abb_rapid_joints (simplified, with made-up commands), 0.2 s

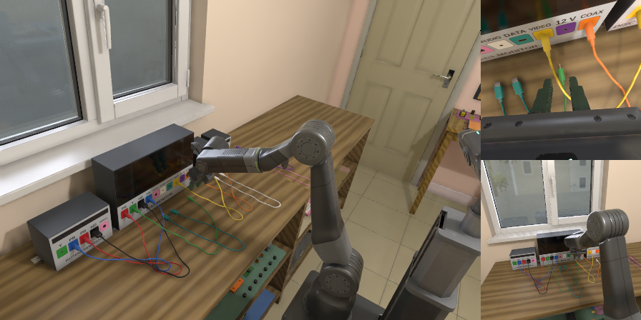R joints -8 32 80 -10 45 22, 662 -11 85, 42 -6 -90, -15 -99 0, 24. Torso joints 282. Base. Camera 7 811 851, 42 -74 -52, -83 -55 11
MoveAbsJ [-7.6,31.5,79.9,-9.7,44.6,21.6], v10, fine, tool0;
g_MoveTo 24.4;
Set_torso [282.1];
Set_base [0.0,0.0,0.0];

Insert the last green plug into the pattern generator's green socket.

MoveAbsJ [-9.7,30.5,81.9,-9.9,43.6,22.0], v50, fine, tool0;
